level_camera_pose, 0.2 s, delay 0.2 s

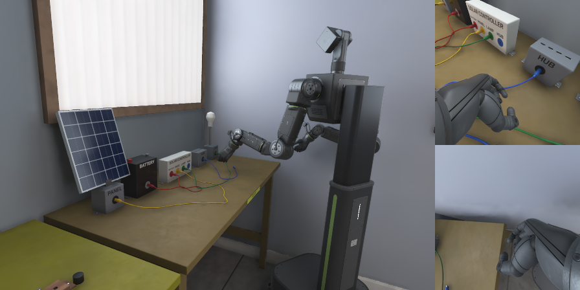R 494 351 1658, -90 43 -8, 27 68 68, 12, tips 14 22 90, 14 57 91, 5 37 62, -8 34 55, -18 32 50. L 47 415 1553, -11 75 65, 71 -40 58, 13, tips 14 -22 90, 14 -57 91, 5 -37 62, -8 -34 56, -18 -33 50. Base. Camera 477, 1 21 98, 100 -4 0
R623588664410543492527568568012t500500500i500500500m500500500r500500500l500500500 L512604638489575565571460558013t500500500i500500500m500500500r500500500l500500500 B500500500

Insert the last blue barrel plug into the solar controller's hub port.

R623588664410543492527568568013 L522607636491583555588481543012t501500501
